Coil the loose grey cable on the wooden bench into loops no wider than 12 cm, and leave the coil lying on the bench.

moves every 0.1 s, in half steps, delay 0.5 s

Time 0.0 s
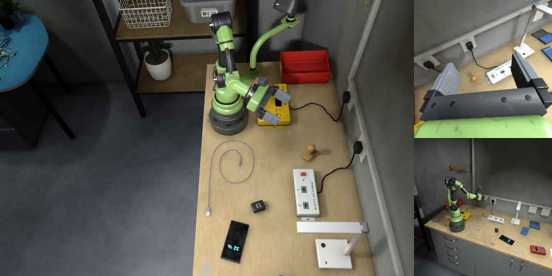C555 R543726427585529456455496411094

hold
R497500496502504500500
R491500494506508497500
R479500484515518491500
R466500472524530485500
R449502456536546477500
R435504443545560469500
R421508435554570460500
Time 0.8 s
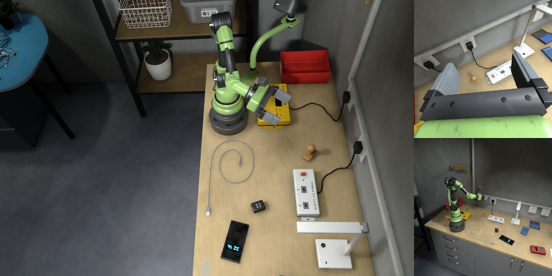C555 R543726427585529456455496411094

R414512430560576452500
R410518429561580446500
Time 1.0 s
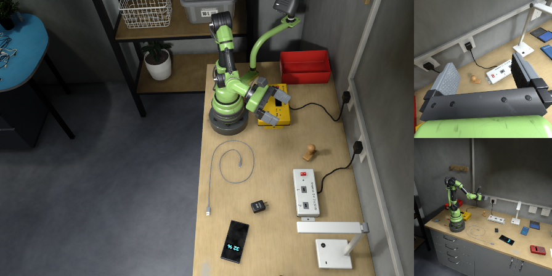C555 R542726426584529454452499412094

R410522429562580440497
R410526429559580436500
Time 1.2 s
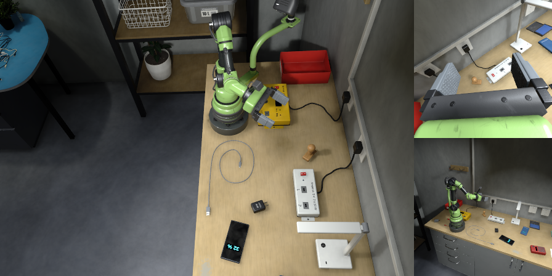C555 R539726423580529448443509418094

R410532431557578433492
R413538435554578429500
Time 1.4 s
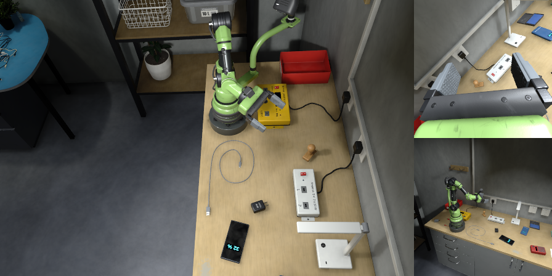C555 R533727418573529438432525432094

R415546436551578426493
R418552440547578424500
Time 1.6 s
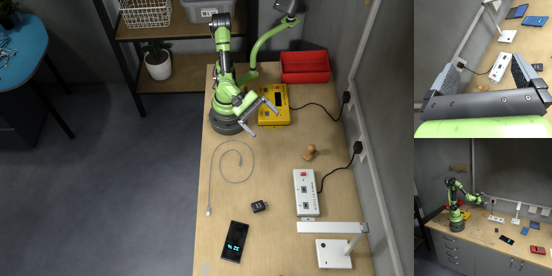C555 R526728413563531429424545453094

R420558441545578423492
R420566443543578423500
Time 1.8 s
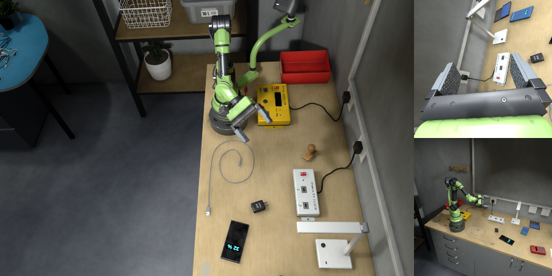C555 R519730407552534422426564478091

R425574447540578421493
R427582448539578422500
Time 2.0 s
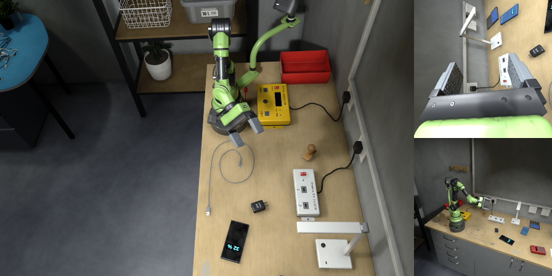C555 R512733402542537417437578503083

R432588451535576422492
R435596455531576425500
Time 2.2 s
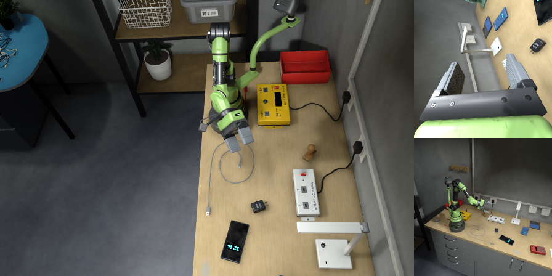C555 R506736397532541415458587525076

R439604458529576428493
R444612461528576430500
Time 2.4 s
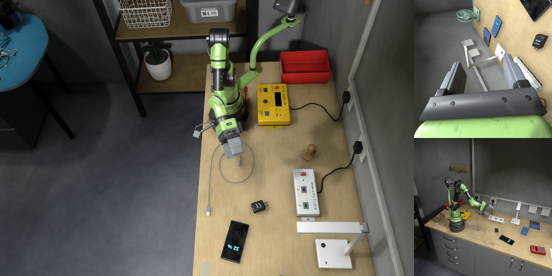C555 R500741393523545414483589542068

R449620465526576432492
R454626470523574435500
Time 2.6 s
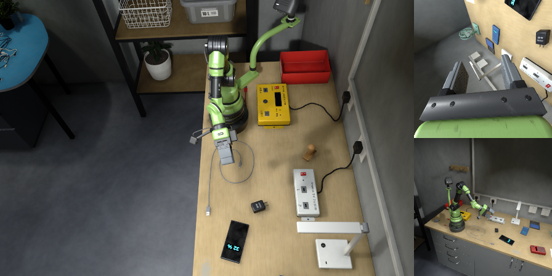C555 R494747389516550415512585552061

R461632475519570440496
R468632479517564446500
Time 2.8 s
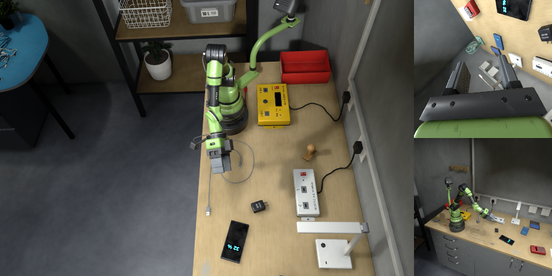C555 R487756384508556418546571553046

R474626482516556454500
R482612489514544465500
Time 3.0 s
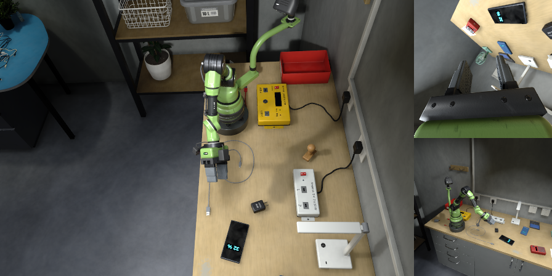C555 R484763382504560420563560549046

R486596492509534474500
R493574497507522482500
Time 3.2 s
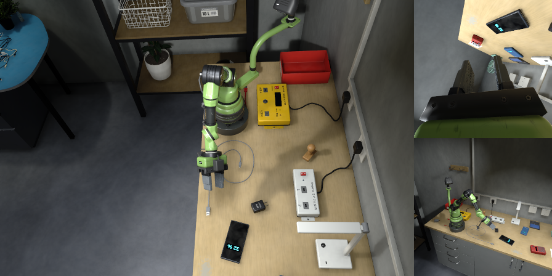C555 R480772379499565424582544537038

R496552499504514489500
R498530500
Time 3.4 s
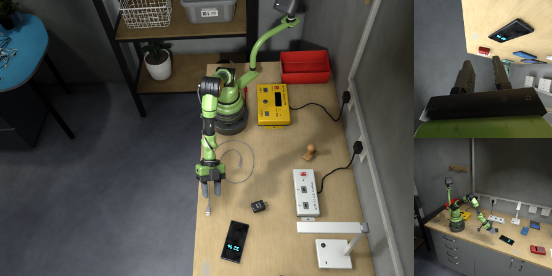C555 R477783377496569427593529523034

hold
hold
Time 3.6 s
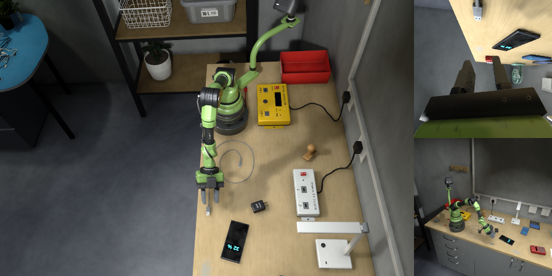C555 R475792376494572431598518510034

hold
hold
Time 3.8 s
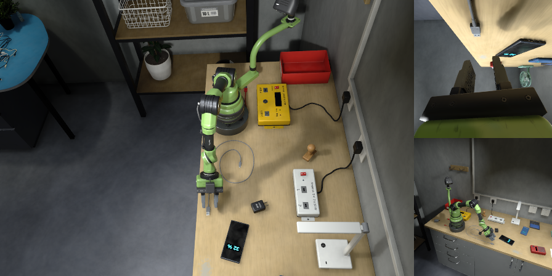C555 R475799376493574433599512503034

R500504498
R497506496502500500500
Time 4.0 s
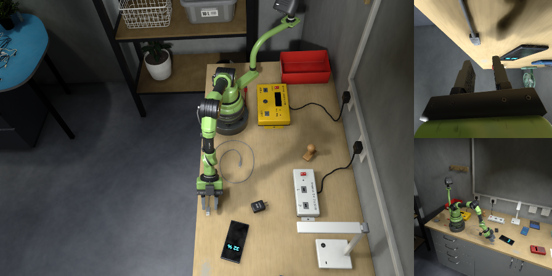C555 R474802376493575434600510501034

R495510497
R493512497
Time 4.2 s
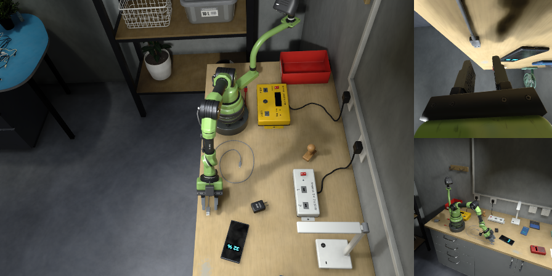C555 R474803376493575434600509500034

R493514497502500502500
R495514497
R495514497502502502500
R498514498
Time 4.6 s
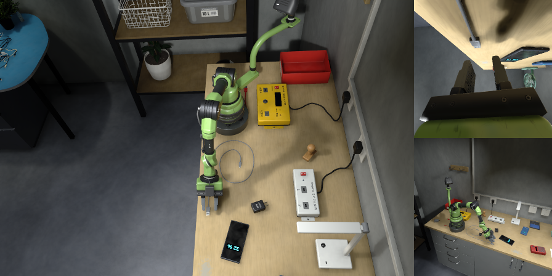C555 R474803376493575434600509501034

R498514498
R498514498
